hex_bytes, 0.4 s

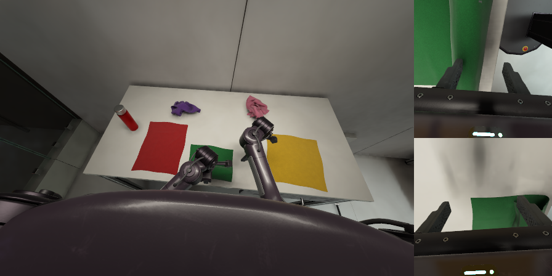R 187 674 321, -15 99 1, -9 0 -100, 110. L -2 680 191, 0 100 0, -8 0 -100, 66. Base. Head 5 60. Camera 1640, 0 87 50, 100 0 0

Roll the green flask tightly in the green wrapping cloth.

91B7577F380161381300082781183D8097F37FF769800800800800800
